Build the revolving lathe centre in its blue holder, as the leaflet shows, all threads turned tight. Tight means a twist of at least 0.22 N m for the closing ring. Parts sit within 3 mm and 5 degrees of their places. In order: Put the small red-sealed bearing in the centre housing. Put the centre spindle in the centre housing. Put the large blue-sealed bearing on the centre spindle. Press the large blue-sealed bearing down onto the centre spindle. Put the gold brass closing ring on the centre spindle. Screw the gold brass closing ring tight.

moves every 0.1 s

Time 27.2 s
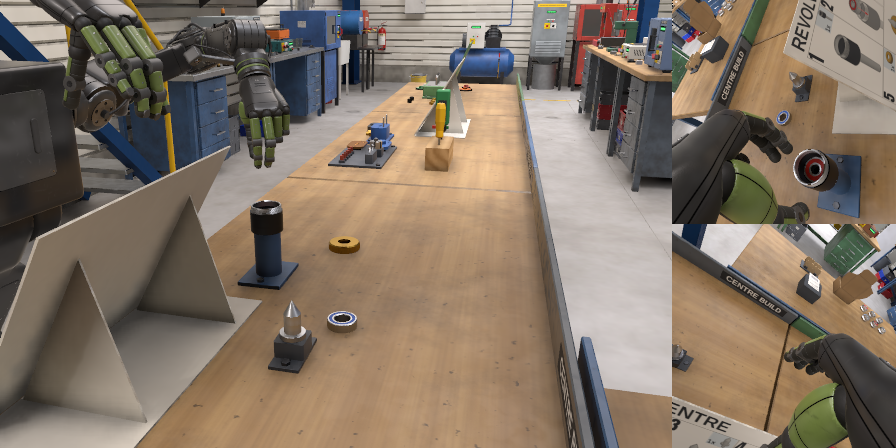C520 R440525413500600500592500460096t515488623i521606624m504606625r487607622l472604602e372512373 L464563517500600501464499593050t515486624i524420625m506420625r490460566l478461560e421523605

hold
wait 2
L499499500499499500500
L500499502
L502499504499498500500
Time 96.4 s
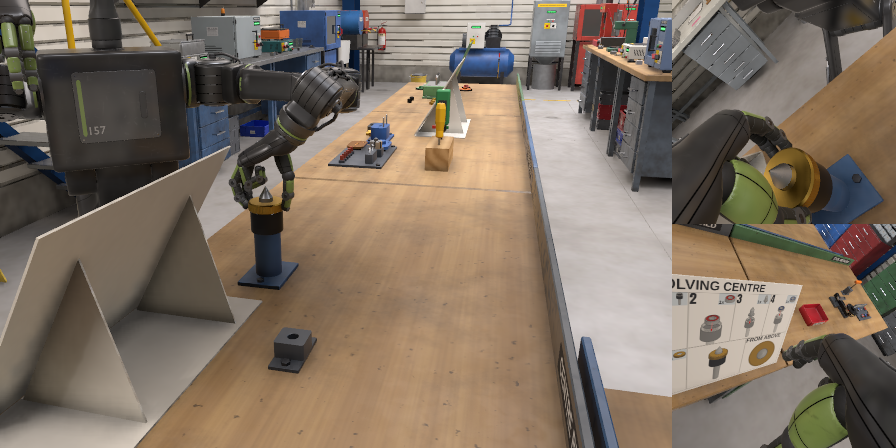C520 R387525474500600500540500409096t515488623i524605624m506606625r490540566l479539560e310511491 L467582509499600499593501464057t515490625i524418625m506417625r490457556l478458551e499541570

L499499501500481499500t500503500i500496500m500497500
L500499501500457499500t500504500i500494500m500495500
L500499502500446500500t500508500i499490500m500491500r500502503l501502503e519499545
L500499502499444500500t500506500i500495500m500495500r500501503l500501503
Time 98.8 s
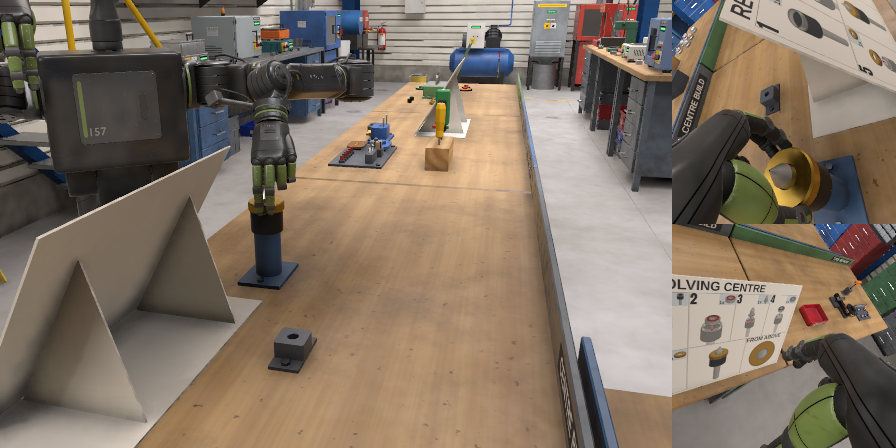C520 R388525474500600500540500409096t515488623i524605624m506606625r490540566l479539560e310512491 L467582509500600500500500600056t516488625i524418625m506417625r490460561l479460555e508539598

L500499501500545500500t500470494i498516498m500516496l500500498
L500499501500544501500t500472495i498515499m500515497r500499497l500499498
L500499501500544501500t500475496i499513499m500513497l500499498
L500500501500547500500t500477497i499512499m500512498l500499498
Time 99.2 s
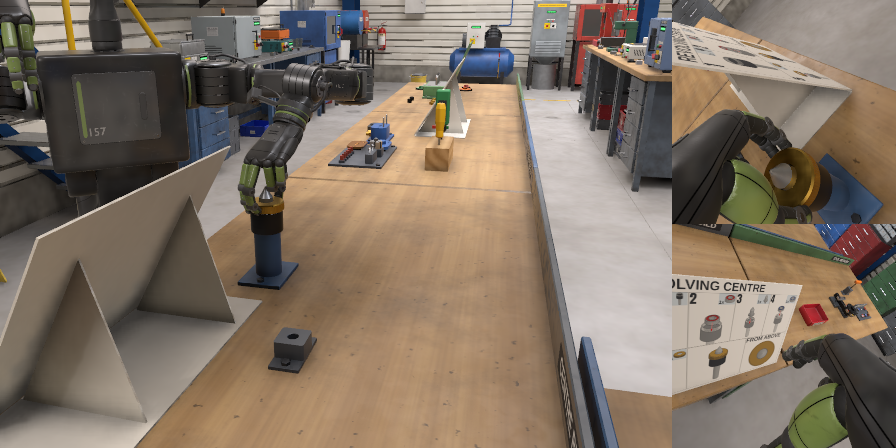C520 R387525474500600500540500408096t515488623i524605624m506606625r490540566l479539560e310512491 L467582509500600500561500579056t516489625i524417625m506417625r490459557l479459553e508542598

L499500500500551500500t499479497r499499499
L499500501501555500500l500499499
L499499501501556500500t499477497r500498499
L499499501501556500500t500473495i499514498m500514497e482499452
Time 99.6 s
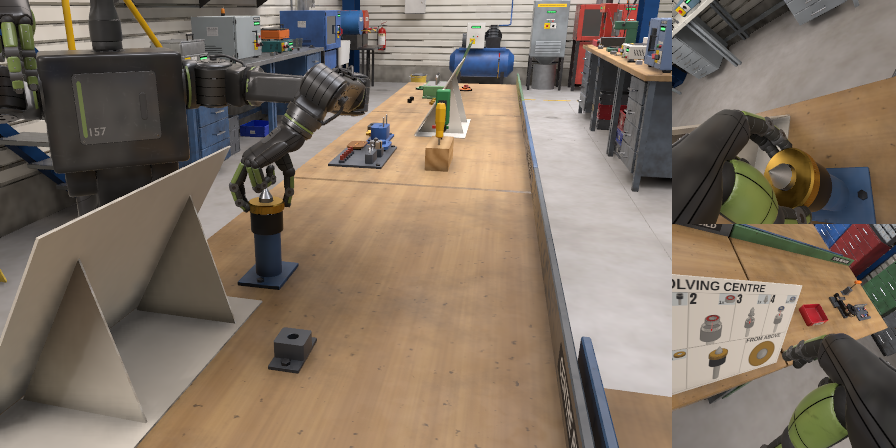C520 R387525474500600500540500409096t515488623i524605624m506606625r490540566l479539560e310512491 L467582509500600499599500512057t515489625i524418625m506417625r490458556l478458551e504545581

L499499501500552500500t500478497i499511499m500511498
L499499501500534499500t500492500i500504500m500504500r500501500
L499499501501511499500t500501500i500498500m500499500
L499499501501481499500t500503500i500496500m500497500
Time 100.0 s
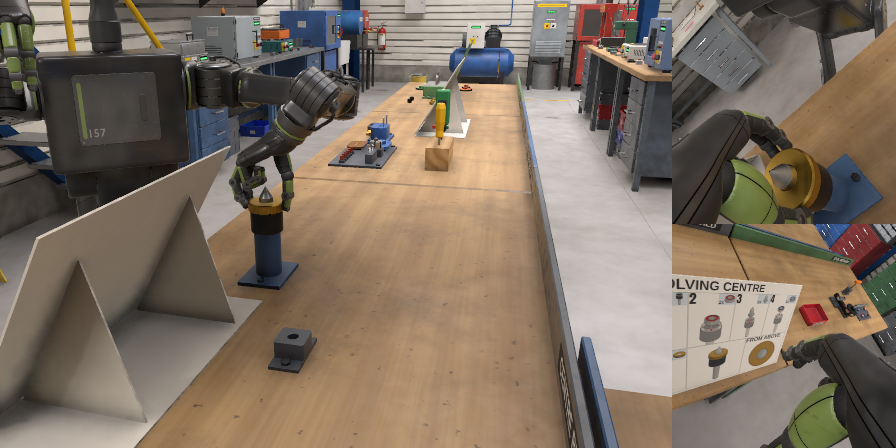C520 R387525474500600500540500409096t515488623i524605624m506606625r490540566l479539560e310512491 L467582509500600500593500463059t516491625i524417625m506417625r490458556l478458551e499544569

L500499501500457500500t500504500i500494500m500495500e516501533
L500499502499446500500t500508500i499492500m500492500r500502503l500502504
R501500502500500499500t500505501i500493501m500494500 L500499502499444500500t500506500i499495500m500495500r500501506l500501503
R504506502500502496500t500512501i500492501m500488500 L499499501499446501500t500503500l501502506e512495543
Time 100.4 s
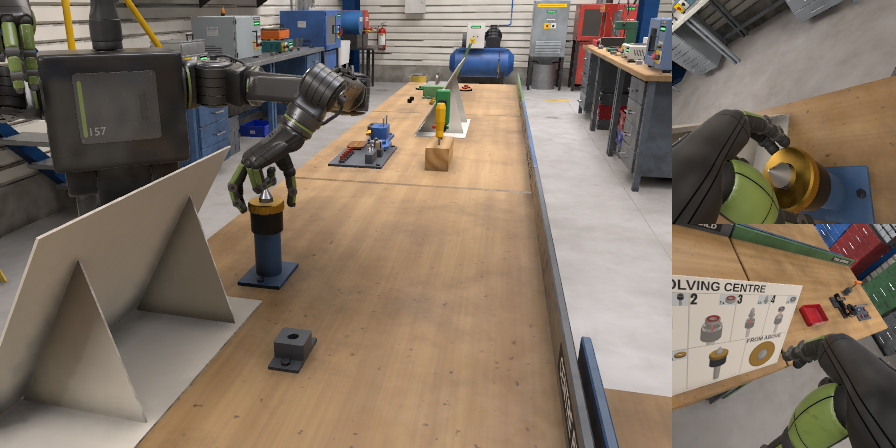C520 R388525474500600500540500409096t515489623i524604625m506605625r490540566l479539560e310512491 L467582510501600500594499533073t515498625i524409625m506409625r490460559l478460554e506544586

R509511502500504492500t500508501i500493501m500489500 L498498500499448501500r500500503l500500503
R513516503501504490500t500506500i500495500m500495500 L498498500499452501500t500499500r500500502l500500503
R515518505501504488500t500503500i500497500m500499500 L498498500499456501500r500500502l500500502
R515520507501505488500t500502500i500499500m500499500 L499498500499457501500
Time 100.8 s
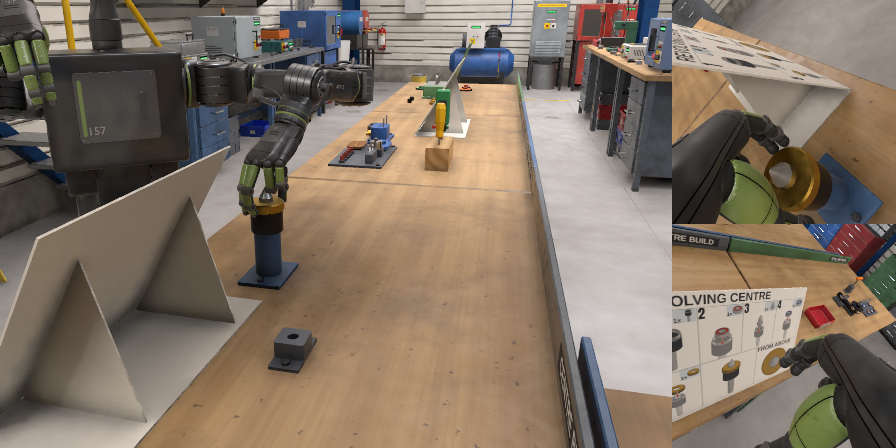C520 R394531475514599501535496406081t515499624i524595626m506595625r490540566l479539560e309517489 L467582509500600500548500588073t515498625i523409625m506409625r490460563l478460558e508541599

R515521510501505488500i500499500 L499498501500458500500r500500502
R515522512500505488500 L499499501500458500500r500500502l501500501e500501491
R516524514500506487500e501509498 L498499500500454500500e497509479
R517526517501506486500e503517495 L498499500500448500500i500501500m500501500
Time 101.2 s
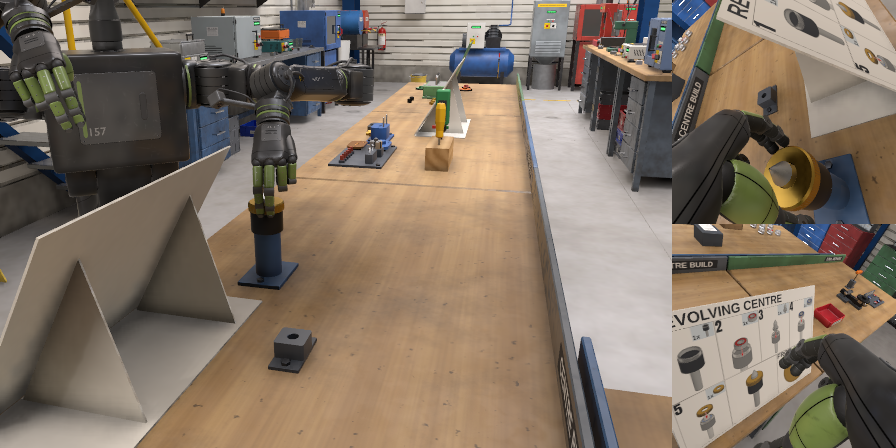C520 R401540479530595500527491404079t515499624i524594626m506594625r490540566l479539560e309522487 L467582510500600500495500600073t515497625i523409625m506409625r490460565l479460559e508542596

R517527519501506485500e505522493 L499498500499445500500t500489500i500512500m500511500l500501501
R516529520501506484500 L499499499499445500500
R516527522501506484500 L499498500500458500500t500490500i500505500m500505500
R515527524501507485500 L499498501501478499500t500501500
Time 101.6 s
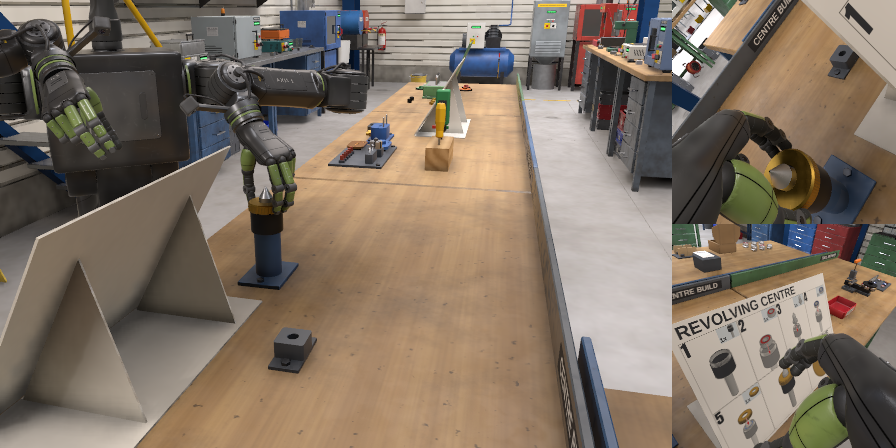C520 R410553488553585497514487402079t515500624i524594626m506594625r490540566l479539560e313532485 L467582509499600499422500563059t514491625i524417625m506416626r490460566l479461560e503543578

R516527526501507485500 L499499502501507499500t502489499i499506499m500507498r500500499l500499498
R516527526501506484500 L500499502501535500500t503477497i499513499m499513497r500500497l501500497
R517526526501506484500 L500499502500550500500t502469494i499516498m500517496
R517525525501507485500e534532499 L500499502500554500500r500500497l501500497
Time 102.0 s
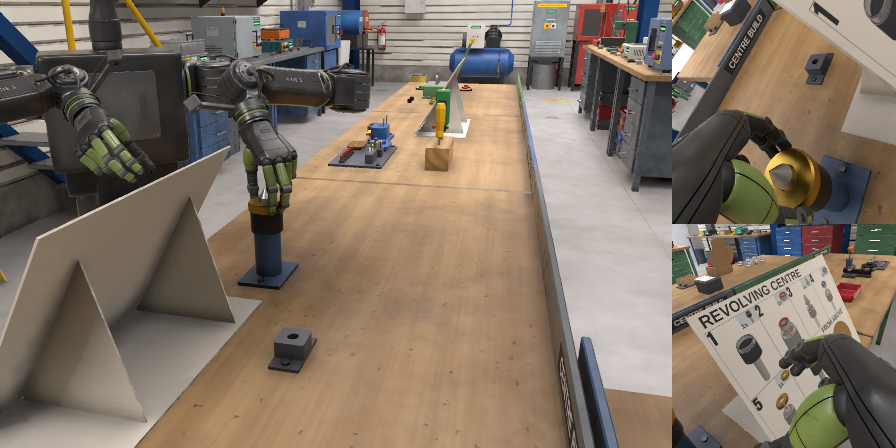C520 R418565499571570492501487401079t515500624i524594626m506594625r490540566l479539560e324545483 L467582509500600500451500587057t517489625i524418625m506417625r490460563l479461557e506543588

R516523523501506486500e534529502 L500499501500552500500t500468493i499518498m500518496r500500497e506497538
R515521521501506487500 L500499501500547500500l501500497
R515520519501505487500e531538511 L500499501500545500500r500500497l500500498
R517519517500505487500e526546515 L500499501500545500500t499470494l500500498
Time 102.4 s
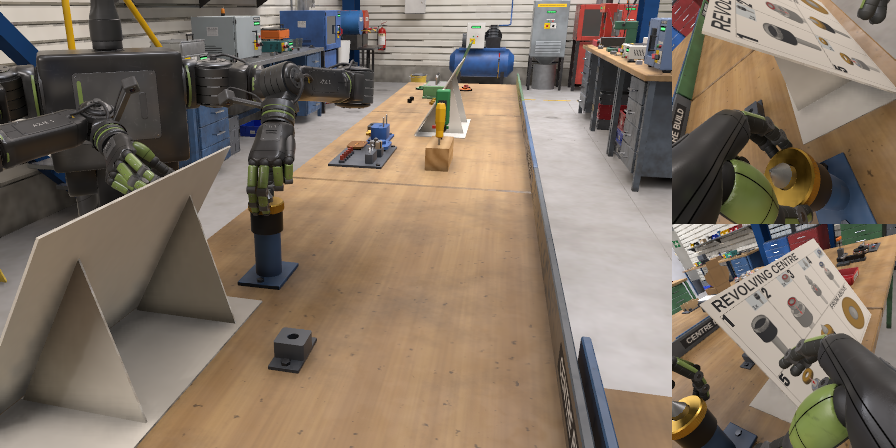C520 R425573507581557487491489401079t515500624i524594626m506594625r490540566l479539560e339559485 L467582509500600500513500599056t517488625i524418625m506417625r491460561l480461555e508543599

R518519517500505487500e524549520 L500499500500545500500t499473495i498516498m500516497r499499497l500499498
R521518516501506487500e521548523 L500499500500545501500t498476496i498515498m500515497l500499498
R525518513501506487500e519546528 L500499501500548500500t498478497i498513499m500513498
R527516509500506486500e515544530 L500499500500551500500t498480497i499512499m500512498r500499499l500499499
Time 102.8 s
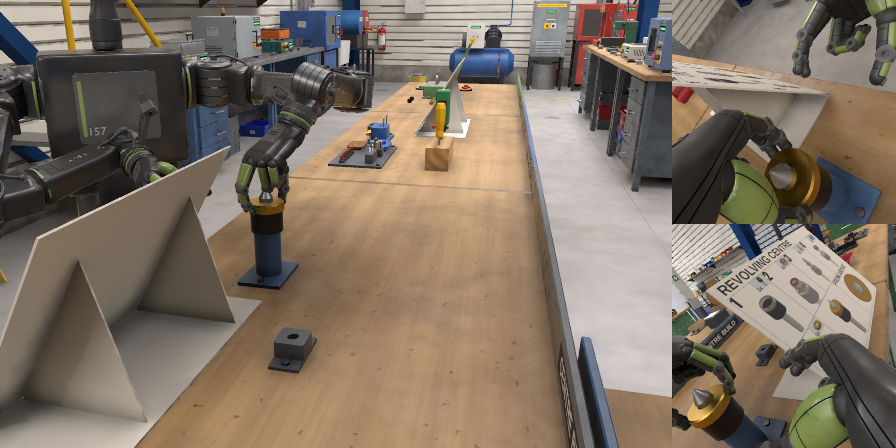C520 R436582515590539479480494402079t515500624i524594626m506594625r490540566l479539560e349580496 L467582509500600499579500562056t517489625i524418625m506417625r490459557l479460552e507545593

R527513504500506485500e511541532 L500499500501554500500t498481497l500499499
R525510500501506485500e508534530 L499499500501556500500t498479497i499513499m500513498r500499499
R519506498500504489500e506521522 L499499500500556499500t499475496i498515498m500515497r500499499l500499499e481495452
R511503498500502493500e503511513 L499499500500548500500t499484498i499509499m500509498
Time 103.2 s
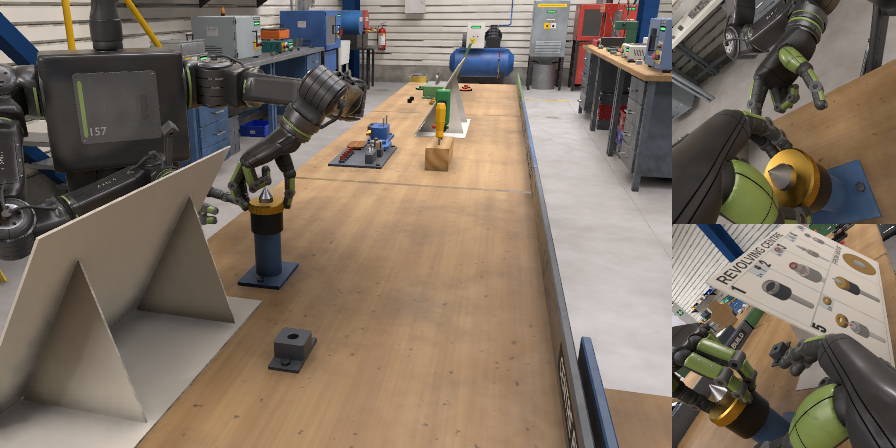C520 R447587515594521472472499404079t515500624i524594626m506594625r490540566l479539560e353594508 L467582509500600499599500486056t516489624i524418625m506417625r490458556l478459551e501545575

Re501505505 L499498500501528500500t500497500i500501500m500502500r500500501l500500501
L499499500501511499500t500502500i500498500m500498500r500501501l500501501
R499498501 Lt500503500i500496500m500496500
Lt500508500i500492500m500492500r500501501l500501501
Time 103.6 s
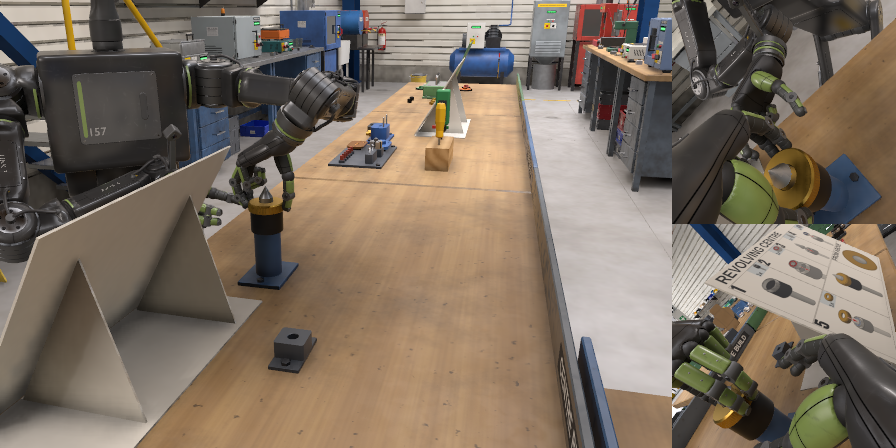C520 R448587515594518471471500404079t515500624i524594626m506594625r490540566l479539560e353595509 L467582509500600500592500461061t516491624i524415625m506415625r490459557l478459552e498545568

Lt499508500i500492500m500491500r500500503l500500503
L498498501t499505500i500496500m500496500r500501504
Lt499501500l501501503
Lm500502500r500500505l501500502
